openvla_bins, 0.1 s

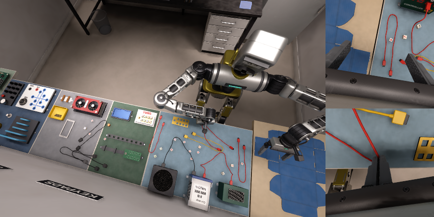R 274 108 1044, 3 36 93, -100 0 3, 2. L 587 252 804, -7 71 70, -97 -21 12, 110. Base. Camera 1935, -5 -34 -94

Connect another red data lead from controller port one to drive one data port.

124 129 136 128 127 124 0 128 128 128 128 128 128 255 128 128 128
